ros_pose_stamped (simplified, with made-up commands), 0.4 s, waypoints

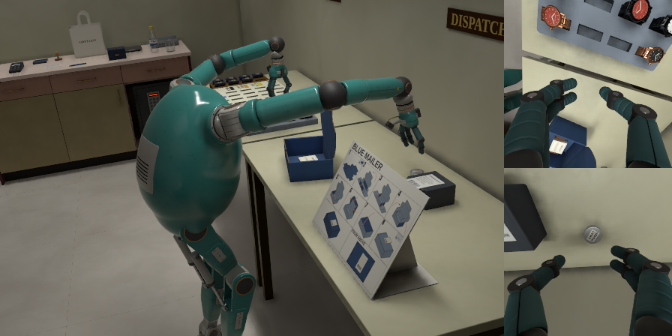R 645 -469 129, 25 -8 -96, 29 96 -1, 67, tips 0 -43 146, 12 41 147, -12 41 147. L 535 246 187, -1 -1 -100, 100 -2 -1, 33, tips 0 26 145, 12 -24 147, -12 -24 146. Base. Camera -689 -1697 879, 43 80 -41, 86 -51 -9
right_pose: {position: {x: 0.6446, y: -0.4686, z: 0.1295}, orientation: {x: 0.146, y: 0.980, z: -0.024, w: 0.131}}
right_gripper: {position: 0.0673}
right_thumb: {thumb_x: 0.0000, thumb_y: -0.0431, thumb_z: 0.1458}
right_index: {index_x: 0.0115, index_y: 0.0413, index_z: 0.1466}
right_middle: {middle_x: -0.0115, middle_y: 0.0412, middle_z: 0.1466}
left_pose: {position: {x: 0.5355, y: 0.2465, z: 0.1869}, orientation: {x: -0.713, y: -0.702, z: 0.005, w: 0.000}}
left_gripper: {position: 0.0329}
left_thumb: {thumb_x: 0.0000, thumb_y: 0.0258, thumb_z: 0.1454}
left_index: {index_x: 0.0115, index_y: -0.0241, index_z: 0.1468}
left_middle: {middle_x: -0.0115, middle_y: -0.0244, middle_z: 0.1463}
base: {forward: 0.0000, left: 0.0000, turn_left: 0.000}

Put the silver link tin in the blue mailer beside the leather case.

right_pose: {position: {x: 0.6700, y: -0.4712, z: 0.0674}, orientation: {x: 0.145, y: 0.979, z: -0.025, w: 0.142}}
right_gripper: {position: 0.0674}
right_thumb: {thumb_x: 0.0000, thumb_y: -0.0421, thumb_z: 0.1458}
right_index: {index_x: 0.0115, index_y: 0.0417, index_z: 0.1466}
right_middle: {middle_x: -0.0115, middle_y: 0.0416, middle_z: 0.1466}
left_pose: {position: {x: 0.5395, y: 0.2412, z: 0.1875}, orientation: {x: -0.714, y: -0.700, z: 0.003, w: 0.000}}
left_gripper: {position: 0.0326}
left_index: {index_x: 0.0115, index_y: -0.0240, index_z: 0.1469}
left_middle: {middle_x: -0.0115, middle_y: -0.0240, middle_z: 0.1464}
base: {forward: -0.0002, left: -0.0001, turn_left: 0.000}
